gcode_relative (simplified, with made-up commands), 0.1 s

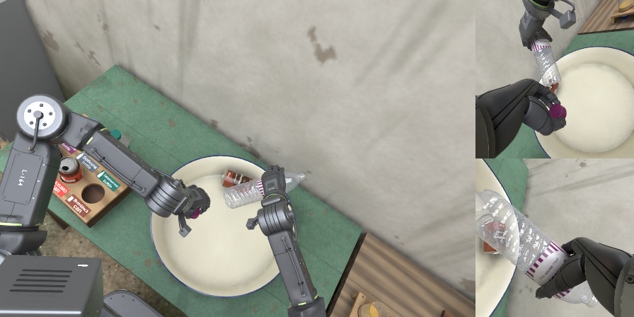R 631 -129 265, 57 -22 -79, 59 78 20, 59, tips 14 2 106, 17 76 107, 4 72 106, -10 72 103, -23 73 92. L 428 10 245, -10 1 -99, -94 34 10, 23, tips 12 -22 104, 18 -56 106, 3 -58 106, -11 -51 102, -23 -53 92. Base. Camera 141 -131 1119, 49 14 -86, 54 -82 18

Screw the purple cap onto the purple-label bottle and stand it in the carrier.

T1 G91 G1 X-4.0 Y6.8 Z1.3 A-2.8 B-1.9 C2.1 S44.9
T2 G91 G1 X3.9 Y10.6 Z16.6 A-1.4 B0.7 C4.0 S7.9
